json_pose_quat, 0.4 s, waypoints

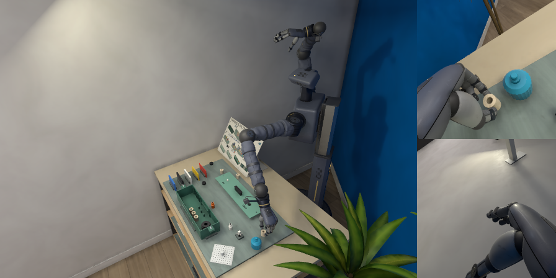R 221 8 826, 68 7 -73, 59 54 60, 96, tips 15 -12 123, 21 106 124, 4 106 125, -13 107 122, -28 104 102. L 37 792 66, 11 14 -98, 83 -56 1, 10, tips 15 -29 124, 15 -62 125, 7 -44 71, -10 -40 63, -21 -39 57. Base. Camera -243 1629 1219, 47 -70 -53, -86 -51 -10
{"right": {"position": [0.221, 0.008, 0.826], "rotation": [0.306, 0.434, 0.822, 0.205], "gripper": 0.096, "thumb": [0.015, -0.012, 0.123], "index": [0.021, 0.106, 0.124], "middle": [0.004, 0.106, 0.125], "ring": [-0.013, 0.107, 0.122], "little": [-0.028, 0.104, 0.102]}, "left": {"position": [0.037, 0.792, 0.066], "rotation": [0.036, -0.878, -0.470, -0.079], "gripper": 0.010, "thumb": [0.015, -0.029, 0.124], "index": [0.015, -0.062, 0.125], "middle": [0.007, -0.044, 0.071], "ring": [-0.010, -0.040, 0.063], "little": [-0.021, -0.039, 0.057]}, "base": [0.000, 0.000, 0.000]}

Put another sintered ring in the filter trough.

{"right": {"position": [0.222, 0.008, 0.826], "rotation": [0.304, 0.435, 0.823, 0.201]}, "left": {"position": [0.132, 0.788, 0.091], "rotation": [-0.017, -0.877, -0.467, -0.114], "gripper": 0.000, "thumb": [0.016, -0.040, 0.121], "index": [0.017, -0.050, 0.121], "middle": [0.007, -0.044, 0.067], "ring": [-0.010, -0.040, 0.059], "little": [-0.021, -0.039, 0.054]}, "base": [0.000, 0.000, -0.001]}
